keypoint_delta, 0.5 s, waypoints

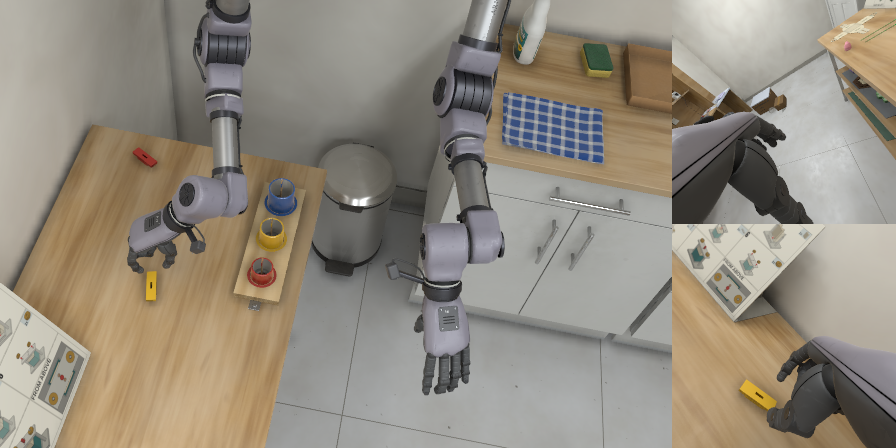R -236 1380 856, 0 100 -1, -99 0 -13, 22, tips 15 21 124, 23 72 126, 5 44 74, -11 40 66, -27 38 59. L 280 1250 612, 0 100 0, -15 0 99, 96, tips 15 12 123, 26 -105 124, 5 -106 125, -16 -106 122, -40 -102 103. Base. Camera 1452, 8 81 58, 100 -10 0

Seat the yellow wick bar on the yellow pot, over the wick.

R490536491506500492497501514t500500500i500499500m500499500r500500500l500500500 L500500500501500500500500500
